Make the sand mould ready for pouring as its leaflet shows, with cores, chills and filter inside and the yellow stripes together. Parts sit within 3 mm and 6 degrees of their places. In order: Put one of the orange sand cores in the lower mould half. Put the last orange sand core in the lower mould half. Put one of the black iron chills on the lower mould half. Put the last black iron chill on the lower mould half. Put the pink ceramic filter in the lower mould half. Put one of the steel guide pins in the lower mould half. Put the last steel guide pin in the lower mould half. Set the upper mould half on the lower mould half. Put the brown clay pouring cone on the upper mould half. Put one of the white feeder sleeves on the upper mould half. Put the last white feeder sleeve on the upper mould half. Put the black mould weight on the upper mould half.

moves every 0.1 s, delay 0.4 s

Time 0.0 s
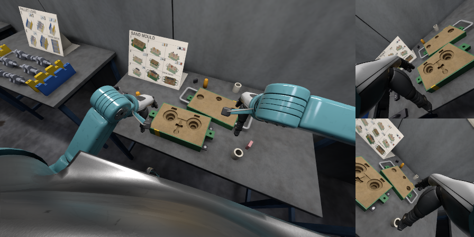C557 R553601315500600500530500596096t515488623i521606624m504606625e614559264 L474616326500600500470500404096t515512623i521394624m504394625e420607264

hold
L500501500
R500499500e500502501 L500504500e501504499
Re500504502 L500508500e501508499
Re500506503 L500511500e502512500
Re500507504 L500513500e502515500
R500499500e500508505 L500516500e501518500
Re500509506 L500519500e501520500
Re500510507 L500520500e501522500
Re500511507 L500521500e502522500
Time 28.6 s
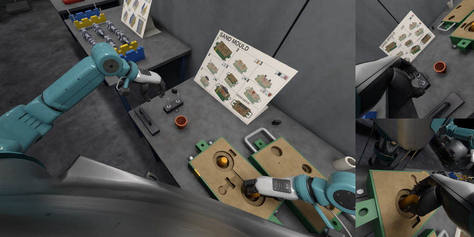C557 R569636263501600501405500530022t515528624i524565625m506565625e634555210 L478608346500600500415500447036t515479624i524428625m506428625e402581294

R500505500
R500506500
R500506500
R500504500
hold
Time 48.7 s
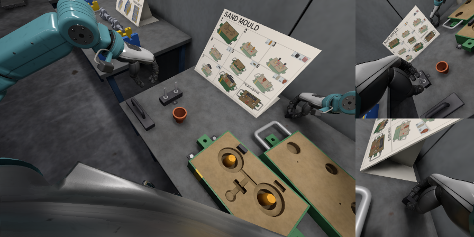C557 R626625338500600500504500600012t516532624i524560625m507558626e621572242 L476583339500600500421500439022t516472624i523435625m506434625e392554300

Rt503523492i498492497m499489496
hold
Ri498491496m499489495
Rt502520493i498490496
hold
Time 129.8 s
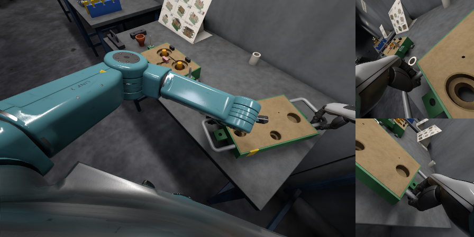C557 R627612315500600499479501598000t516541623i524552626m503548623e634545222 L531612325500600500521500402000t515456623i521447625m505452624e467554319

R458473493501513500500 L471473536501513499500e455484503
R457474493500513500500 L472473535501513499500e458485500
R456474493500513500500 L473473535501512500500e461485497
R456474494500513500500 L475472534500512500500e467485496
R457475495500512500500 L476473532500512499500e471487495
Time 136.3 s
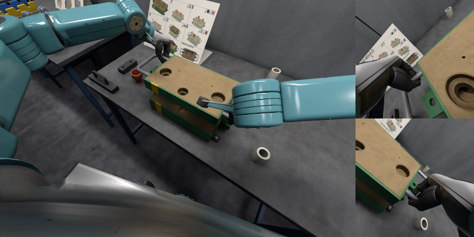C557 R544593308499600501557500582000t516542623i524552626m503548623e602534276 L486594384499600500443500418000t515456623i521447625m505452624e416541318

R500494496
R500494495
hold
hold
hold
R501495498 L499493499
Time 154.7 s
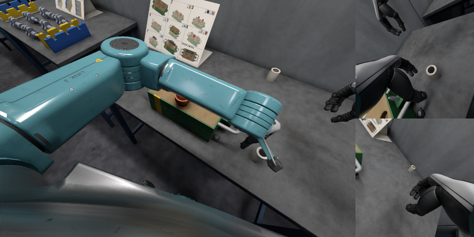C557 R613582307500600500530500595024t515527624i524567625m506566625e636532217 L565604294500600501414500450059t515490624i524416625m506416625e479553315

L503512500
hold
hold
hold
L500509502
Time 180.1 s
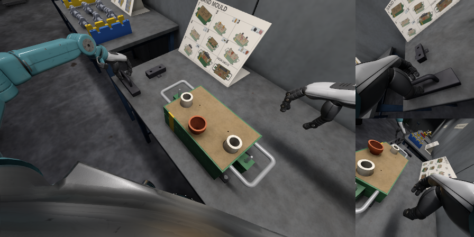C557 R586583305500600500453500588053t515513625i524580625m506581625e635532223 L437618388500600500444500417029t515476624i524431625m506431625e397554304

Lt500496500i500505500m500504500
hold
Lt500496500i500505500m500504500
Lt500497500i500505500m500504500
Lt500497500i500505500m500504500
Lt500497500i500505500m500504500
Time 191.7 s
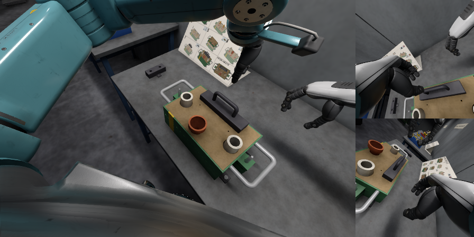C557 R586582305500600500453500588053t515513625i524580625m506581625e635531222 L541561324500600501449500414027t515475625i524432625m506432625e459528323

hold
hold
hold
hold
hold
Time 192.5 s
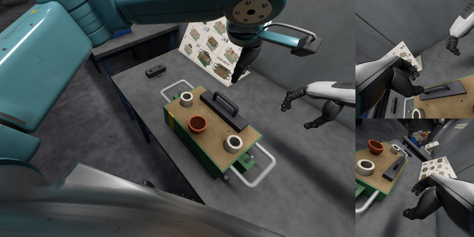C557 R586582305500600500453500589053t515513625i524580625m506581625e635531222 L541562324500600501449500414027t515475625i524432625m506432625e459528323

done
